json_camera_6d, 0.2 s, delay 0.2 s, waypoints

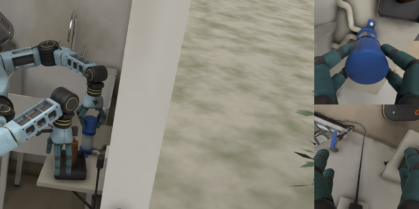R -325 184 1604, -17 90 40, -39 -44 81, 112, tips 19 -66 131, 19 66 131, -19 66 131, -19 -66 131. L -277 77 2012, -17 90 40, -93 -1 -37, 41, tips 19 29 131, 19 -29 131, -19 -28 130, -19 29 131. Base. Camera 1913, 17 -90 -40
{"right": {"position": [-0.325, 0.184, 1.604], "rotation": [-0.904, 0.016, -0.426, -0.389, -0.439, 0.810], "gripper": 0.112, "thumb": [0.019, -0.066, 0.131], "index": [0.019, 0.066, 0.131], "middle": [-0.019, 0.066, 0.131], "ring": [-0.019, -0.066, 0.131]}, "left": {"position": [-0.277, 0.077, 2.012], "rotation": [0.326, 0.439, -0.837, -0.930, -0.012, -0.368], "gripper": 0.041, "thumb": [0.019, 0.029, 0.131], "index": [0.019, -0.029, 0.131], "middle": [-0.019, -0.028, 0.130], "ring": [-0.019, 0.029, 0.131]}, "base": [0.000, 0.000, 0.000]}

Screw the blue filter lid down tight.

{"right": {"position": [-0.326, 0.184, 1.604], "rotation": [-0.905, 0.017, -0.425, -0.389, -0.438, 0.810], "gripper": 0.112, "thumb": [0.019, -0.066, 0.131], "index": [0.019, 0.066, 0.131], "middle": [-0.019, 0.066, 0.131], "ring": [-0.019, -0.066, 0.131]}, "left": {"position": [-0.277, 0.077, 2.012], "rotation": [0.386, 0.441, -0.810, -0.906, 0.015, -0.423], "gripper": 0.046, "thumb": [0.019, 0.033, 0.130], "index": [0.019, -0.032, 0.131], "middle": [-0.019, -0.031, 0.130], "ring": [-0.019, 0.032, 0.131]}, "base": [0.000, 0.000, 0.000]}
